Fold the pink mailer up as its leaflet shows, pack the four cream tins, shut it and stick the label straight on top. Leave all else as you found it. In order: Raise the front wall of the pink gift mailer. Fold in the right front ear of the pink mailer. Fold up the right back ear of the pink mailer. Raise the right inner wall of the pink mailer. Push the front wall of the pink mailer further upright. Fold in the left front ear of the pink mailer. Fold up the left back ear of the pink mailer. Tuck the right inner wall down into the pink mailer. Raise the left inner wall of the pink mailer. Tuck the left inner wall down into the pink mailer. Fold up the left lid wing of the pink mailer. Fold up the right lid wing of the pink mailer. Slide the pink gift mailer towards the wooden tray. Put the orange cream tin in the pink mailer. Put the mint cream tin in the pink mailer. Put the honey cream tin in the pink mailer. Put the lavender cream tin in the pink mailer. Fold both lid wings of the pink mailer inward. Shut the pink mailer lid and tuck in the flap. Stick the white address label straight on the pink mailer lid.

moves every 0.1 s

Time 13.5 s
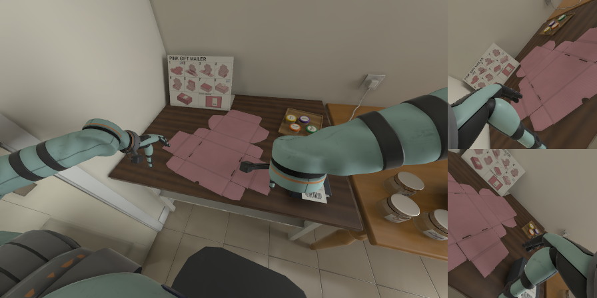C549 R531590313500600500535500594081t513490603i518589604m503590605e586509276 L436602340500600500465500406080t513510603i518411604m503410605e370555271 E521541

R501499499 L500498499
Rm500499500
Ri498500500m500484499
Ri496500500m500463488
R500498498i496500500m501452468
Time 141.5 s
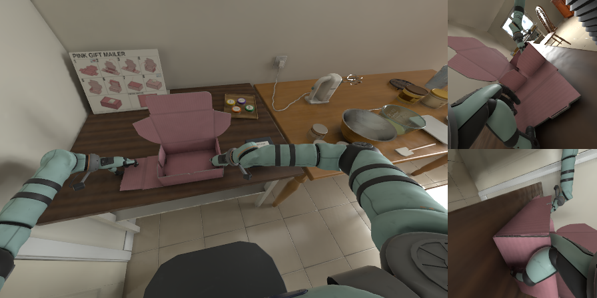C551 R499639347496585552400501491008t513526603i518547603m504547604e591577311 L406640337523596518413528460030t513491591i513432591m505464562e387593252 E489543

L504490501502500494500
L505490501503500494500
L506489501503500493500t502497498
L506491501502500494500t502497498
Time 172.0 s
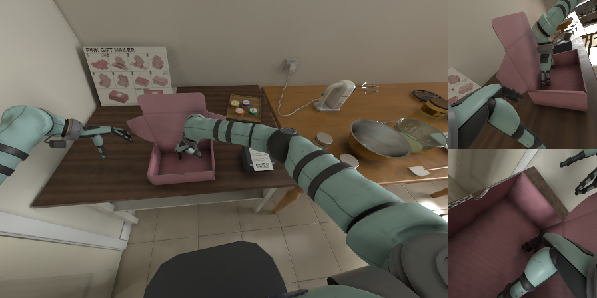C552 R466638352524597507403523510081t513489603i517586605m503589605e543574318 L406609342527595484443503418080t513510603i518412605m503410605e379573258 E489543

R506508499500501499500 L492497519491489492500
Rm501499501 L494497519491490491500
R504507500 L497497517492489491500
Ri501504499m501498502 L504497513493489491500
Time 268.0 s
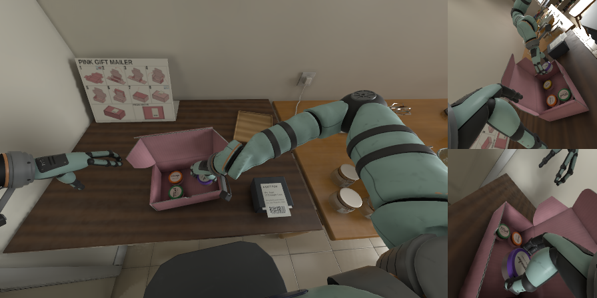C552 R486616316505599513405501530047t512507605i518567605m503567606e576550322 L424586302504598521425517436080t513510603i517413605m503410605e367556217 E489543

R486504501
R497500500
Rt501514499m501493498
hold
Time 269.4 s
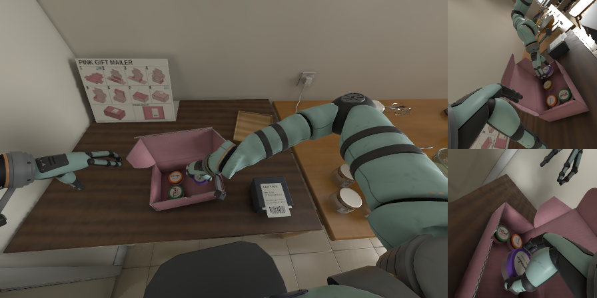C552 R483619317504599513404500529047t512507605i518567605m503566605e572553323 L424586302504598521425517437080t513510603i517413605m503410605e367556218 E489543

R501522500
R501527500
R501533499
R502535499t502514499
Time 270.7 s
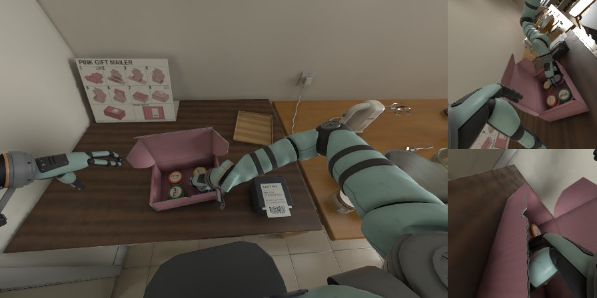C552 R483639317504599513404500529055t512503605i518572605m503570605e572569320 L424586302504598521425517437080t513510603i517413605m503410605e367556218 E489543

Rt500498500m500507500
hold
hold
hold
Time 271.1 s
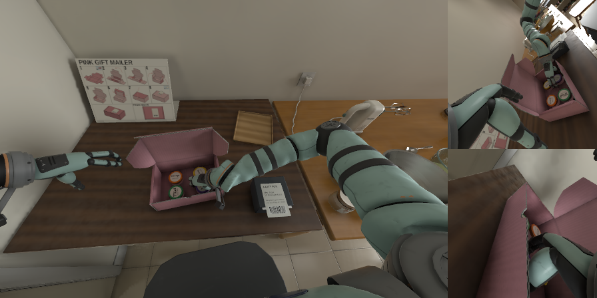C552 R483639317504599513404500529063t512501605i518577605m503577605e572569320 L424586302504598521425517437080t513510603i517413605m503410605e367556218 E489543

Le501516502
Le505538506
Le509549510
Le513551513
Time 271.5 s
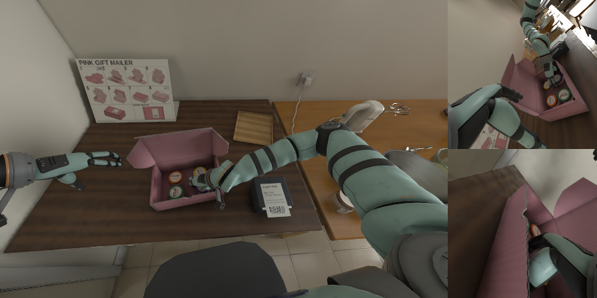C551 R483639317504599513404500529063t512501605i518577605m503577605e571569320 L424586302504598521425517437080t513510603i517413605m503410605e369569220 E489543

Le517550516
Le521546518
Le524543520
R501499499 Le526539522
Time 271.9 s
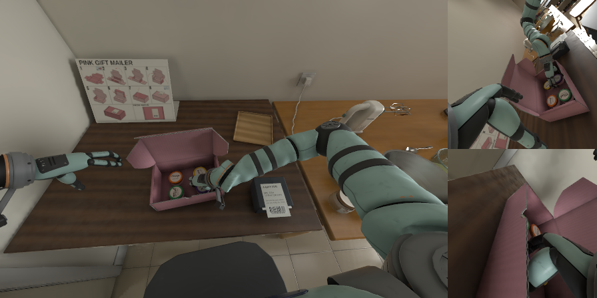C551 R483639317504599513404500529063t512501605i518577605m503577605e571569320 L424586302505598522425518437080t513510603i517413605m503410605e378590227 E489543

L501499499e522529518
Le511513510
hold
hold
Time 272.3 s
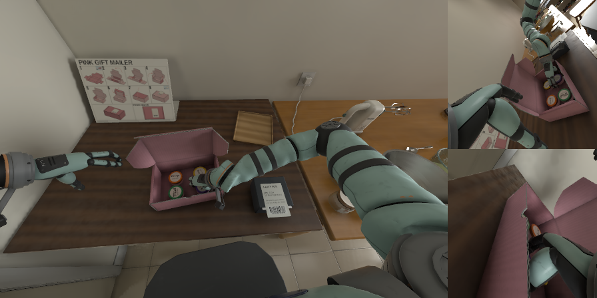C552 R483639317504599513404500529063t512501605i518577605m503577605e571569320 L424586302504598521425517437080t513510603i517413605m503410605e384597232 E489543

R501482499
R501466499e501473507
R501459500
R500458499
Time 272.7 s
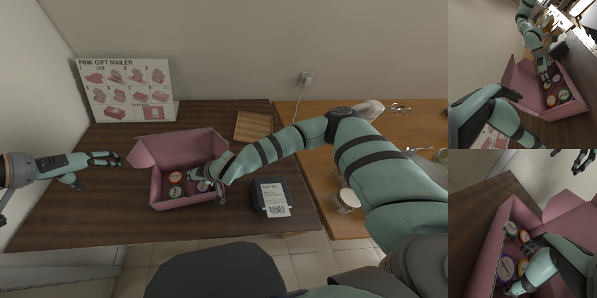C552 R483626317504599514404500529063t512501605i518577605m503577605e572560322 L424586302504598521425517437080t513510603i517413605m503410605e384597232 E489543

R502462499503501499500
R504468499505503499500
R504475499504504499500
R503481499503503499500
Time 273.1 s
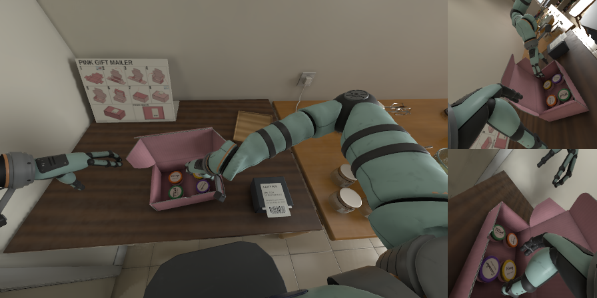C552 R484613317506598519406500533063t512501605i518577605m503577605e572550323 L424586302504598521425517437080t513510603i517413605m503410605e384597232 E489543

R502489499502501499500
hold
hold
hold
L503498501 B499501501
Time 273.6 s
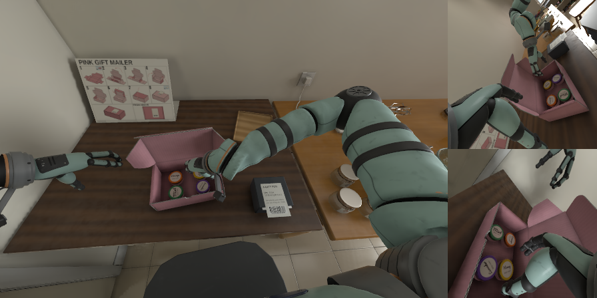C552 R485611317507598520406500533063t512501605i518577605m503577605e572548323 L424586302504598521425517437080t513510603i517413605m503410605e384597232 E489543

L505498503 B498503502
L506498505501501500500 B496505503
L508499508 B495506504
L510499509500501500500 B493508505
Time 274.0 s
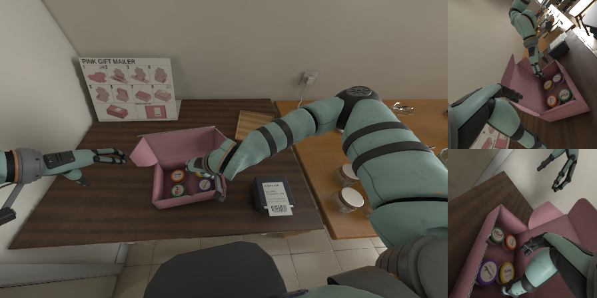C552 R485611317507598520406500533063t512501605i518577605m503577605e572548323 L427586305504597522424517437080t513510603i517413605m503410605e384597235 E489543

L512498511500501500500 B492509506
L513498513500502500500 B491510507
L514498514e509502521 B491511508
L515498514500501500500e511504521 B490511508
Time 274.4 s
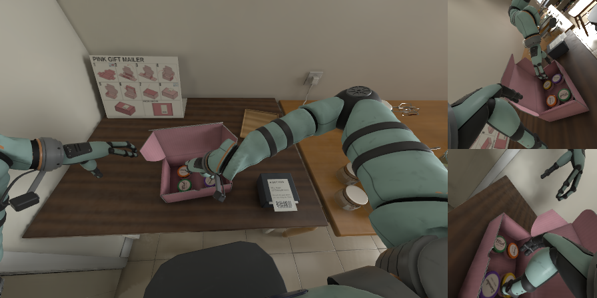C552 R485612317507598520406500533063t512501605i518577605m503577605e572548323 L432586311504598521423517439080t513510603i517413605m503410605e386597243 E489543

L515499514501501500500e510502520 B490511507
L515498514501502500500e508501519 B490511507
L514498513e509501518 B491511507
L513498512500501500500 B492510507
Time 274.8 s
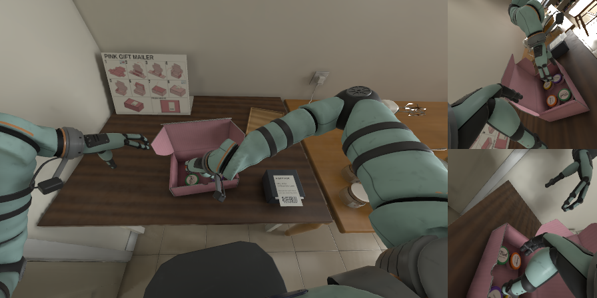C552 R485611317507598520406500533063t512501605i518577605m503577605e572548323 L438586318505598521421517441080t513510603i517413605m503410605e390597251 E489543

L512498510 B493508506
L510499508501501500500 B494506505
L508498506501501500500 B496505503
L506498503 B497504502
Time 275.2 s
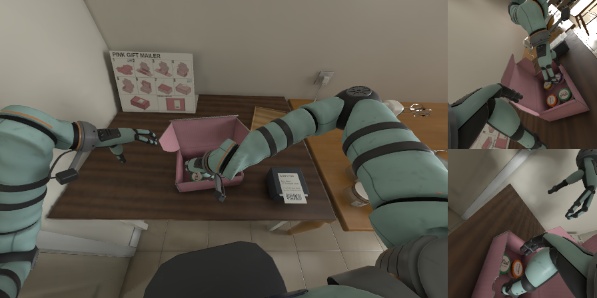C552 R485611317507598520406500533063t512501605i518577605m503577605e572548323 L442586322505598521420517442080t513510603i517413605m503410605e392597256 E489543

hold
L501499500
hold
hold
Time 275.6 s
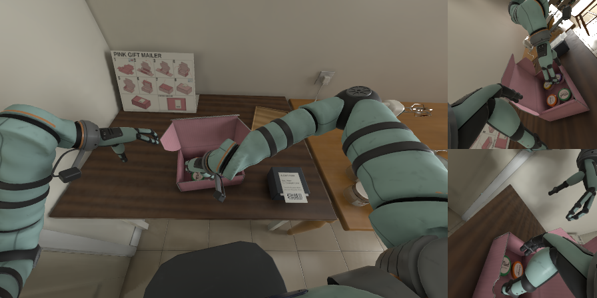C552 R485612317507598520406500533063t512501605i518577605m503577605e572548323 L443586322505598522420517442080t513510603i517413605m503410605e393597256 E489543

hold
hold
R506481505496498505500t500498500i500503500m500502500 L518508498504496496500
R511463512492495510500t500493500i500508500m500508500 L534517498508493491500
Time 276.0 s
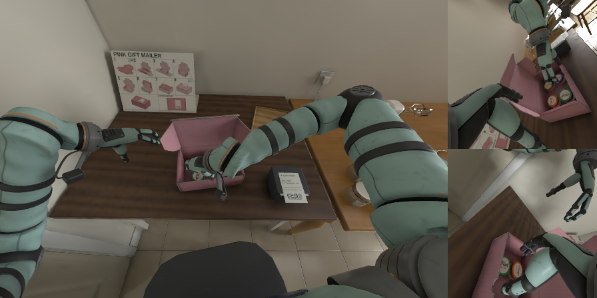C552 R486609318504598518405498532064t512501605i518577605m503577605e576546322 L446588322507597524422521440080t513510603i517413605m503410605e396600255 E489543

R514455514492494513500t500489499i500511499m500512500 L537517498509496488500e547544480
R513452515493494515500i500509499 L530515499510500486500e548539475
R513451515494494516500 L518512501509503485500e538529474
R513451515496495517500 L507509503508506485500
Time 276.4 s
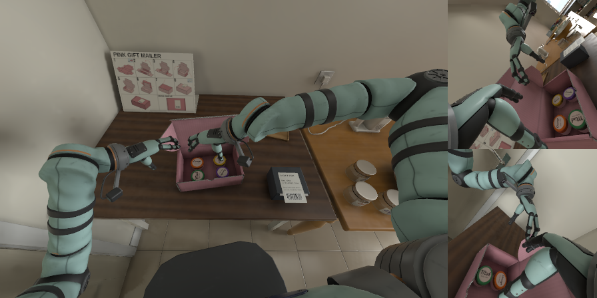C552 R490588324481598506405481524081t512491604i518589604m503589605e592535315 L459595323526589537430544444080t513510603i517413605m503410605e413616245 E489543

R515455517497496517500 L498504506507509486500
R519460520498498517500 L492500508506510486500
R524470522498500518500 L487495512505510486500
R528479523499501518500 L483491516504510486500
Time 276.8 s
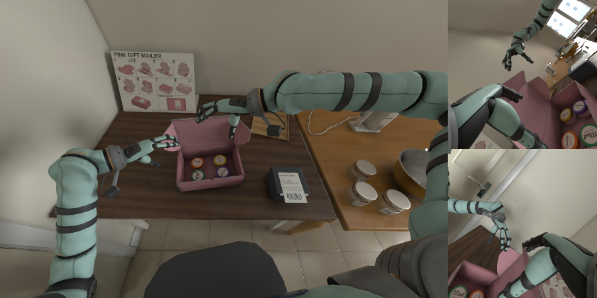C551 R498571333456590502413457522081t512490603i518589604m503589605e606533305 L457596327550577539435563458080t513510603i517413605m503410605e416618243 E489543

R530491526500501518500 L479487521503510485500e494490524
R530502527500501518500 L477483527502509485500e495486531
R529512529500500518500e509572486 L482481535500507484500e497482538
R528520530500499518500e496585486 L491481540498506484500e502479542
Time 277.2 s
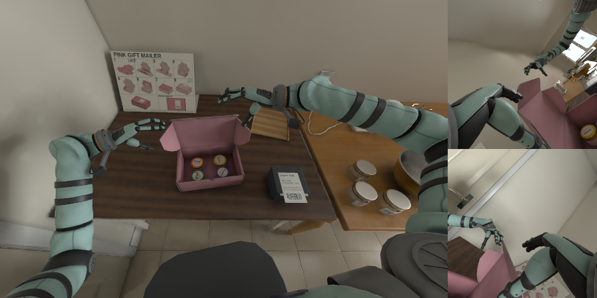C552 R510570345434575503427435523081t512490603i518589604m503589605e615556298 L448589339572562532447579469080t513510603i517413605m503410605e413612256 E489543

R528530531501498518500e481589487 L504489534496505487500e508483536
R525535529501497517500e468580490 L512496523496504492500e512488525
R518533522501496514500e463562494 L510499511498502496500
R510526514501496510500e465542499
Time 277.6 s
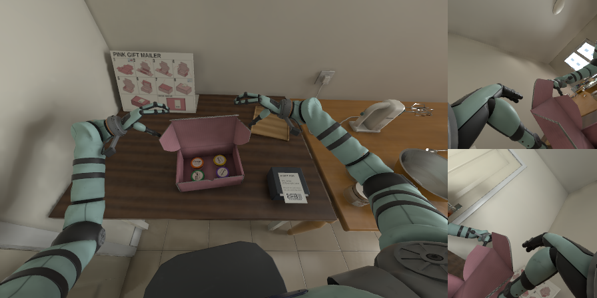C552 R520582358417556501445419519081t512490603i518589604m503589605e604588292 L451586350582552524456584468080t513510603i517413605m503410605e417606267 E489543

R503515506500498506500
hold
R499501498
hold
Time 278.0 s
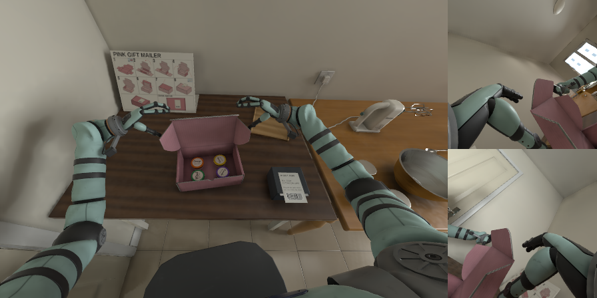C552 R521586360414552500449416518081t512490603i518589604m503589605e599594292 L452586350582552525456584468080t513510603i517413605m503410605e417607267 E489543

hold
hold
hold
R498498498
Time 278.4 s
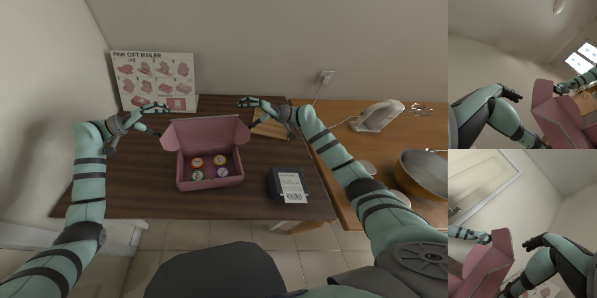C552 R521586360414552500449416518081t512490603i518589604m503589605e599594292 L452586350582552525456584468080t513510603i517413605m503410605e417607267 E489543

hold
hold
hold
R492499490e496507496 L511498492
R485499481e493514491 L522498485
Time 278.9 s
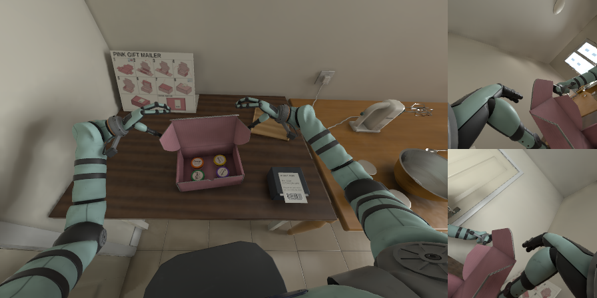C552 R520586358415552500449416518081t512490603i518589604m503589605e598595291 L454586349582552525456584468080t513510603i517413605m503410605e418608266 E489543

R481498479e490516491 L524498485
R480498482e488515494 L523498489500501500500
R481498488t501500500e488510499 L521499495
R483499493 L517500498e503501499
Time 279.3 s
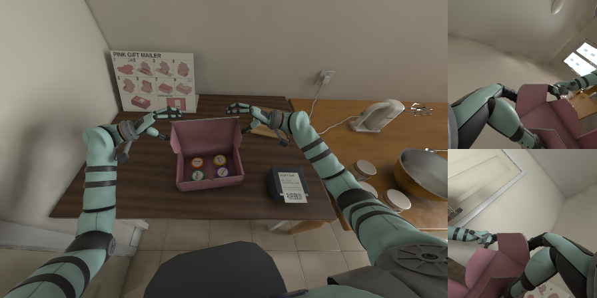C552 R511586352415552500449416518081t511488603i518589604m503589605e594601288 L464586345582552524456584468080t512512603i517413605m503410605e423611263 E489543

R490505489501498500500t502502501 L512506492501501500500e496503493
R497511483503497500500t503503501 L506512484503503500500t502498501
R503515481504496500500 L501514480504505501500t502497501
R507515481505494500500t503503501 L498515480505506501500i500498499
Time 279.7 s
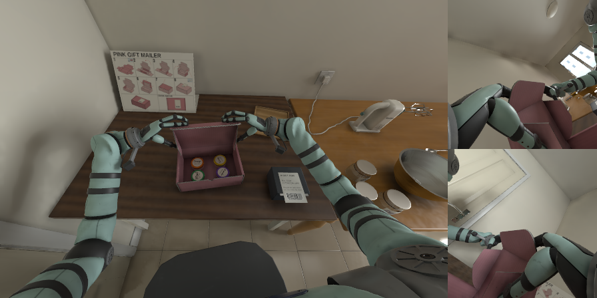C552 R510591346415552498448416513081t513489603i518589604m503589605e594604285 L467590339582552523454584473080t513511603i517412605m503410605e422614258 E489543

R507516480505494500500 L498516479505506501500
R505517478505494500500 L500517478505506502500i500498500
R504518478506495498500 L502519478505505504500
R504518481506497495500 L501519480504503506500
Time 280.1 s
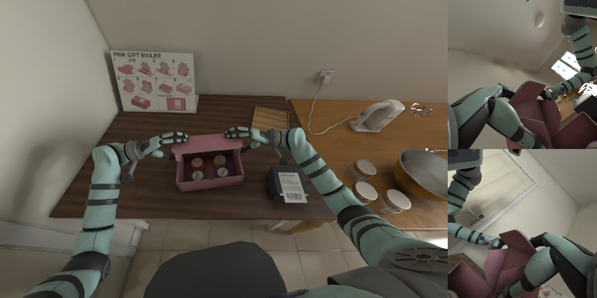C552 R513599337416554496446416501081t514490603i518590604m503591605e595607278 L467598330582554520449584484080t513510603i518409604m503409605e421617251 E489543

R504517483504498489500t501502500 L500517482501501511500
R505516486502499484500 L499515485497500516500i500502501
R504514490500500485500t500501500i499498501m500495501 L498514489496500515500m499505501
R503510493500500488500t499499500 L499511493496500511500t499501500m499506501
